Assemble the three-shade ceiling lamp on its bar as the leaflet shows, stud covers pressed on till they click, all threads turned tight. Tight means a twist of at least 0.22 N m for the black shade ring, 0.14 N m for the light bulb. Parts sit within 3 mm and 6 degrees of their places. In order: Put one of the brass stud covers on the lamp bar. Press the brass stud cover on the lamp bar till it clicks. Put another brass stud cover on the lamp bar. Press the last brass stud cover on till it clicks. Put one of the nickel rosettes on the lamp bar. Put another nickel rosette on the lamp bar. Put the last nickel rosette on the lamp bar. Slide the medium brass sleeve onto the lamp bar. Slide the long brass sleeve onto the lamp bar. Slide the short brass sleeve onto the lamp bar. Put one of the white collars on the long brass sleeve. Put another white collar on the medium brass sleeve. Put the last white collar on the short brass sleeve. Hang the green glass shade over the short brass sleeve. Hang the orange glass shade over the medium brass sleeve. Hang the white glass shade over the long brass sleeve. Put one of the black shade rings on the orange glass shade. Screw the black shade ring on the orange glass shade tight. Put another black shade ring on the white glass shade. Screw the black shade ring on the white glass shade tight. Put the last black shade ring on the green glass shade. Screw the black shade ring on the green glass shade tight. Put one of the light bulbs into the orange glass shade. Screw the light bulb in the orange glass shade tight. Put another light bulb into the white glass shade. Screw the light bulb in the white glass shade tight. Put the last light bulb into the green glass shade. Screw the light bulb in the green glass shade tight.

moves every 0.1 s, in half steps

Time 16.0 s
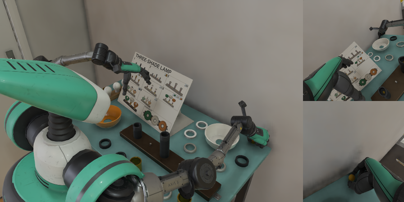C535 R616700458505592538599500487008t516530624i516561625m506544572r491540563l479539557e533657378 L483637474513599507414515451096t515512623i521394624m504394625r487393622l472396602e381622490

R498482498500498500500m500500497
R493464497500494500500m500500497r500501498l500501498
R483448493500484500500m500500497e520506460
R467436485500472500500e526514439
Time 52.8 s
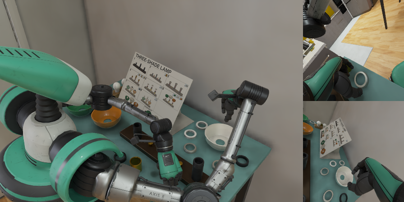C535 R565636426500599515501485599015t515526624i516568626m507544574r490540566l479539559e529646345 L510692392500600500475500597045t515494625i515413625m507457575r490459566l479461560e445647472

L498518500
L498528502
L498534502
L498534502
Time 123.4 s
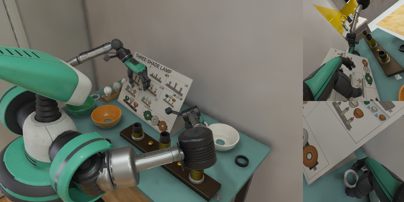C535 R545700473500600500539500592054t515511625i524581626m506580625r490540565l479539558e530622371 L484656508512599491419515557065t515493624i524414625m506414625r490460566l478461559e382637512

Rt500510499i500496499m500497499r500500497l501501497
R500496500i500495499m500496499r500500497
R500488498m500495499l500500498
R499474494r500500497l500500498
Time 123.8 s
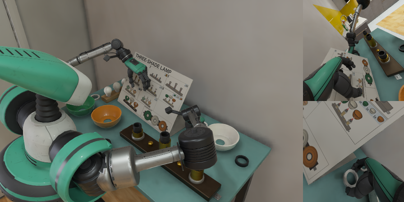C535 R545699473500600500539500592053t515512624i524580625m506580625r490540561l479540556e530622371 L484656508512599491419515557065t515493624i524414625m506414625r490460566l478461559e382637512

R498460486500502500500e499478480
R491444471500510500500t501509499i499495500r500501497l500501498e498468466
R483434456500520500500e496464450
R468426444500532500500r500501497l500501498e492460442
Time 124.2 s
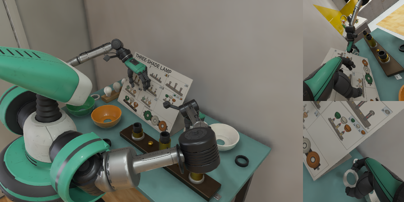C535 R542688466500600501547499588053t515512624i524580625m506580625r490541558l478541553e529617364 L484656508512599491419515557065t515493624i524414625m506414625r490460566l478461559e382637513

R458420440500542500500
R450414441498552500500r500501498l500501498
R446410444498556500500
R442412445498560500500e479450485
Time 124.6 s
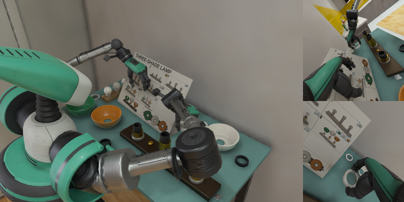C535 R532671455500600501575499566053t515512624i524580625m506580625r490542556l478542551e527609355 L484656508512599491419515557065t515493624i524414625m506414625r490460566l478461559e382637513

R440420443498562500500r500501499e477446496
R437434439496564501500e477448506
R435452436496566501500e476452516
R439474439496564501500e479460522
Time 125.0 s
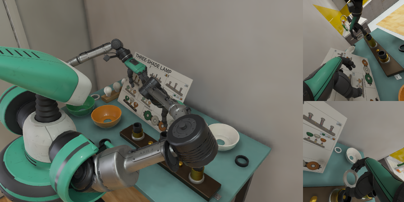C535 R519659442500600501596500527053t515512624i524580625m506580625r490543556l478542551e522599354 L484656508512599491419515557065t515493624i524414625m506414625r490460566l478461559e382637512

R446490446498558498500
R461502462498542498500
R476504476498526500500
R488502488498512502500
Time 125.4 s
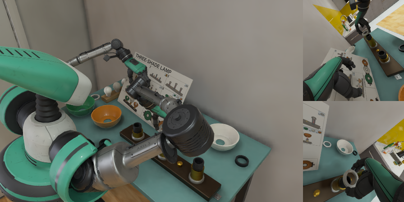C535 R512659435501600501600499501053t515512624i524580625m506580625r490543556l478542551e520595358 L484656508512599491419515557065t515493624i524414625m506414625r490460566l478461559e382637512

hold
R498500500498500500500
hold
hold
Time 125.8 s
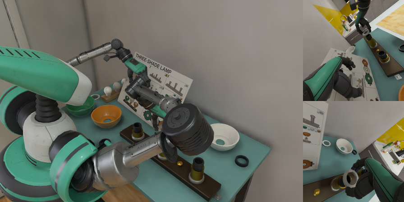C535 R512659435501600500600499500053t515512624i524580625m506580625r490543556l478542551e520594358 L484656508512599491419515557065t515493624i524414625m506414625r490460566l478461559e382637513

R498508500
R498516500
R498524500
R498528502
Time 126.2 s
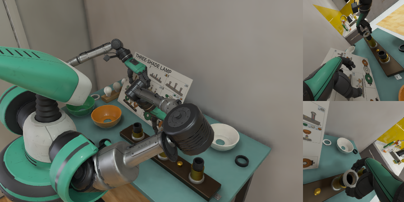C535 R512663435500600500600500500053t515512624i524580625m506580625r490543556l478542551e520595360 L484656508512599491419515557065t515493624i524414625m506414625r490460566l478461559e382637512

R498530502
R498530500
R500534498e502504510
R500536500
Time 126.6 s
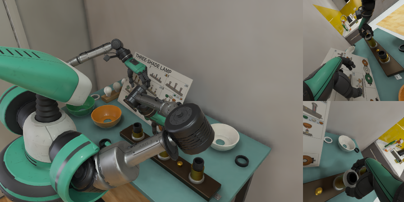C535 R512669436500600500600500500053t515512624i524580625m506580625r490543556l478542551e521597362 L484656508512599491419515557065t515493624i524414625m506414625r490460566l478461559e382637513

R500528500
R500518500
hold
hold
hold
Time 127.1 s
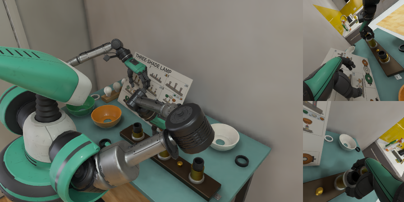C535 R512672436501600500600499500054t515511624i524581625m506580625r490543556l478542551e522598363 L484656508512599491419515557065t515493624i524414625m506414625r490460566l478461559e382637512

Rt500505500i500498500m500498500
Rt499500500i500499500m500499500
R500498500t500499500i500501500m500501500
Rt500498500i500502500m500502500
Rt500498500i500503500m500503500
Rt500497500i500503500m500503500
R498498498t500493500i500508500m500508500r500500503l501498502
Rt500494500r500499503l500499503
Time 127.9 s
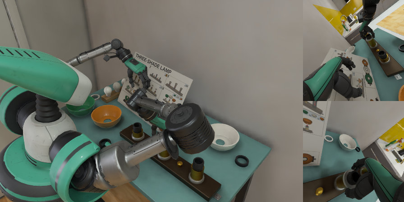C535 R512672436500600500600500500064t515507624i524585625m506585625r490542556l478542551e522598363 L484656508512599491419515557065t515493624i524414625m506414625r490460566l478461559e382637513

R500498500t500496500r500498507l501498506
R500498500t500499500r500499504l500500504
R500490500r500499503l500500502
R500478500r500500502l500500502
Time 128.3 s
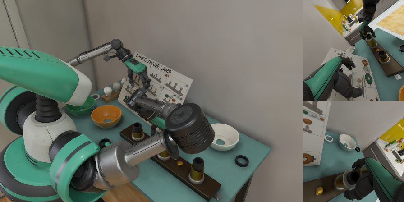C535 R512672436501600500600499500072t515503624i524590625m506590625r490541562l478540557e522597363 L484656508512599491419515557065t515493624i524414625m506414625r490460566l478461559e382637513

R505460505500496500500
R512448512500490500500r500500502
R525436526500478500500r500500502l500500501
R537432540500466500500e496494474
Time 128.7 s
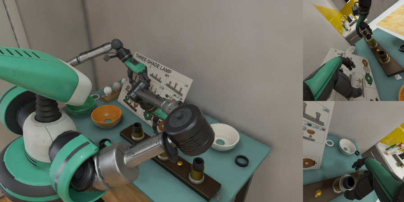C535 R514662438500600500600500508072t515503624i524590625m506590625r490541565l478540558e521596359 L484656508512599491419515557065t515493624i524414625m506414625r490460566l478461559e382637513

R552436558500452502500r500500502e500500478
R564442568500444500500l501499501e506510485
R569448574500438500500e509516494
R571450575502436500500e511520504
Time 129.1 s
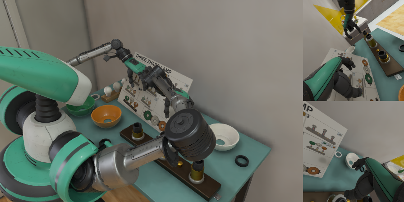C535 R524651449500600499592500538072t515503624i524590625m506590625r490540566l479539559e522597357 L484656508512599491419515557065t515493624i524414625m506414625r490460566l478461559e382637513

R572448577502436500500e511518514
R572450577502436500500e511520533
R570454578502436500500e510520545
R567464574504438501500e509522555
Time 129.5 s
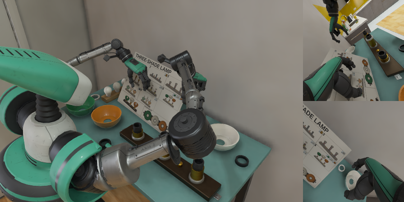C535 R541639466500600498562501578072t515503624i524590625m506590625r490540566l479539560e524601363 L484656508512599492419515557065t515493624i524414625m506414625r490460566l478461559e382637513

R560490567504444501500e510532559
R552520558502452500500e508536560
R542558548502460500500e509542551
R533582539502468500500e511550543
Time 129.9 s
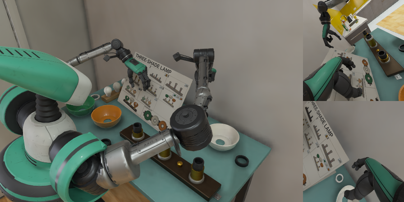C535 R552642478500600499532501595072t515503624i524590625m506590625r490540566l479539560e525607375 L484656508512599492419515557065t515493624i524414625m506414625r490460566l478461559e382637512

R528602532502474500500e511556531
R525610528502478500500
R523612527502478500500
R522610525500478500500
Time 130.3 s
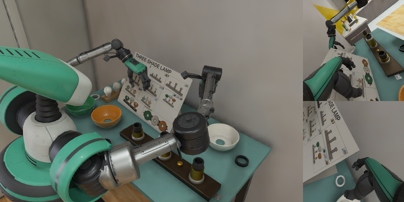C535 R557660484500600499517501599072t515503624i524590625m506590625r490540566l479539560e527619382 L484656508512599492419515557065t515493624i524414625m506414625r490460566l478461559e382637513

R520608523500480500500
R517602519500484500500
R512588514502488500500e491544530
R508570509
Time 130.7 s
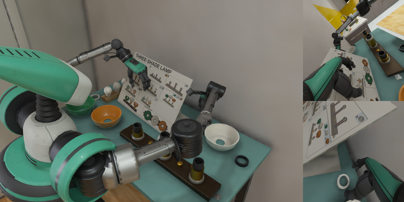C535 R561684489499600499502501600072t515503624i524590625m506590625r490540566l479539560e525631390 L484656508512599492419515557065t515493624i524414625m506414625r490460566l478461559e382637513

R505548503502498498500
R500530500
hold
hold
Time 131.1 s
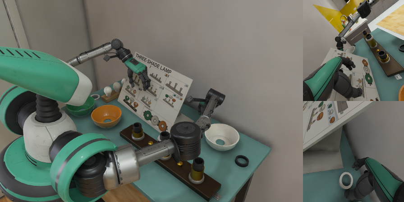C535 R561691489500600500501500600072t515503624i524590625m506590625r490540566l479539560e525635391 L484656508512599491419515557065t515493624i524414625m506414625r490460566l478461559e382637513

R500500500500500500500
hold
R500500500
R500500500
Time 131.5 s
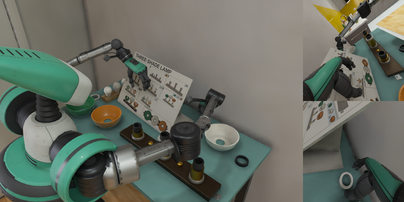C535 R561691489500600500501500600072t515503624i524590625m506590625r490540566l479539560e525635391 L484656508512599491419515557065t515493624i524414625m506414625r490460566l478461559e382637513

R500510500
R500524498500498500500
R498536498
R498538500
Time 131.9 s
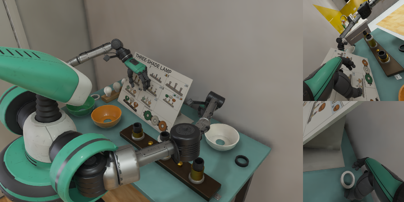C535 R561695489500600500501500600072t515503624i524590625m506590625r490540566l479539560e525637392 L484656508512599491419515557065t515493624i524414625m506414625r490460566l478461559e382637513

R500534500
R500522500
R500512498
hold
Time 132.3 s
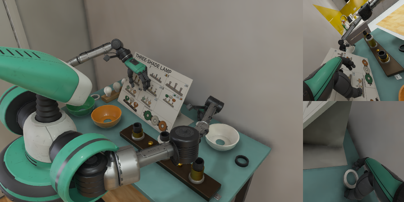C535 R561700489500600500501500600072t515503624i524590625m506590625r490540566l479539560e524640392 L484656508512599491419515557065t515493624i524414625m506414625r490460566l478461559e382637513

hold
R500502500
hold
Rt500504500i500497500m500497501
Rt500506500i500495500m500495500
Ri500495500
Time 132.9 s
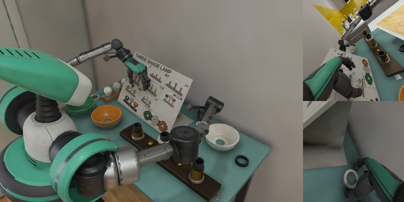C535 R561700489500600500501500600067t515506624i524588625m506589625r490540566l479539560e524640392 L484656508512599491419515557065t515493624i524414625m506414625r490460566l478461559e382637513

Rt500505500i500495500m500495500
Rt500505500i500495500m500495500
Rt500505500i500495500m500495500
Rt500504500i500495500m500495500
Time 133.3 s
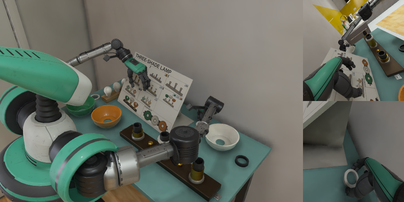C535 R561700489500600500501500600056t515512624i524583625m506583625r490540566l479539560e524640392 L484656508512599491419515557065t515493624i524414625m506414625r490460566l478461559e382637513

Rt500499500i500495500m500499500
Ri500495500m500501500
Rt500503500i500499500m500499500
Rt501509500i500498500m500497500r500500498l500500498
Rt501511500i499497500m500495500r500500497
Rl501500497
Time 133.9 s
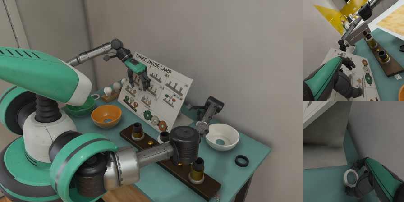C535 R561700489500600500501500600054t515513625i524582625m506582625r490540565l479539558e524640392 L484656508512599491419515557065t515493624i524414625m506414625r490460566l478461559e382637513

R500498498t500509499i499495499m500495499r500500497
R500490498t500508499r500500497l501501497
R500468500i500495500
R500446498500498500500r500500497l500500498
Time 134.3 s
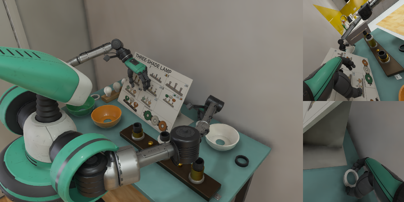C535 R561699489500600500501500600053t515513625i523581625m506581625r491540562l480540555e525639392 L484656508512599491419515557065t515493624i524414625m506414625r490460566l478461559e382637513

R495428485500490500500l500500498
R492422465500482500500r499500497l500500498e516462463
R488428439500468502500e521466444
R482442416500456502500r500501498l500501498
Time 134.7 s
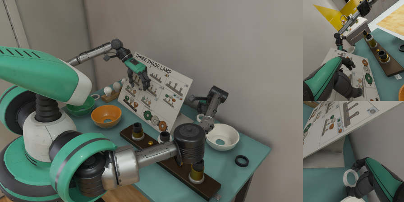C535 R560683483500600500488500599053t515513624i524581626m506581625r490540558l479540553e528632385 L484656508512599491419515557065t515493624i524414625m506414625r490460566l478461559e382637512

R477458398500446502500
R475464389498440502500
R475468385498438502500r499501499l500501499
R473470385498436502500e508494436
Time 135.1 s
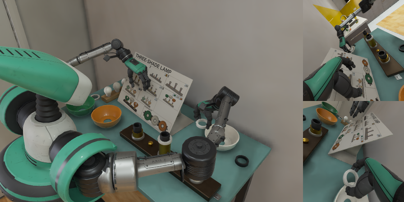C535 R555676461501600500451500587053t515513624i524581626m506581625r490541557l479541551e531631368 L484656508512599491419515557065t515493624i524414625m506414625r490460566l478461559e382637512

R473470385498436502500e504492440
R473470387498438502500t501509499r500501499e501492443
R475470385498438502500e499496445
R475470385498438502500e495496444
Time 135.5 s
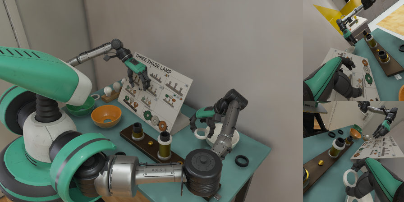C535 R549670438501600501419500559053t515513624i524581626m506581625r490542556l478542551e531630355 L484656508512599491419515557065t515493624i524414625m506414625r490460566l478461559e382637513

R473474385498436502500e493496446
R473476387498438502500
R476484394496442503500
R479490408496450503500
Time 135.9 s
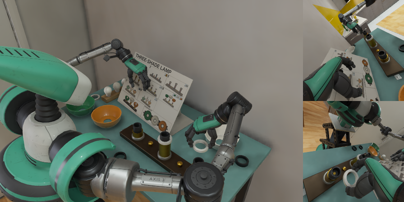C535 R544665416501600501402501520053t515513624i524581626m506581625r490542556l478542551e530630344 L484656508512599491419515557065t515493624i524414625m506414625r490460566l478461559e382637512

R485498434498462502500
R491500457498476502500
R494502479498488500500
hold
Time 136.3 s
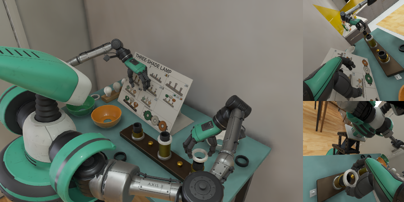C535 R542665406500600500400500501053t515513624i524581626m506581625r490542556l478542551e528630339 L484656508512599491419515557065t515493624i524414625m506414625r490460566l478461559e382637512

hold
R500500500498500502500
hold
hold
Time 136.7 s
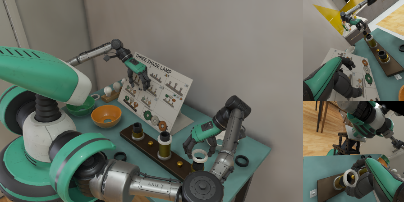C535 R542665406500600500400500501053t515513624i524581626m506581625r490542556l478542551e528630339 L484656508512599491419515557065t515493624i524414625m506414625r490460566l478461559e382637512

R500506498
R498514498
R498524498
R500528498
